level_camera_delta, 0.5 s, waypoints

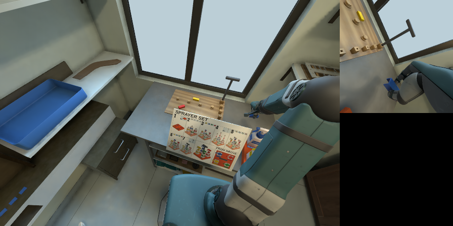R 526 634 477, 34 94 -6, 18 0 98, 7, tips 15 32 124, 16 62 125, 7 45 63. Base. Camera 825, 0 79 61, 100 0 0

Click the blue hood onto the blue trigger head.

R522462399499517500493t502517495i503483494m500500500 B500500500
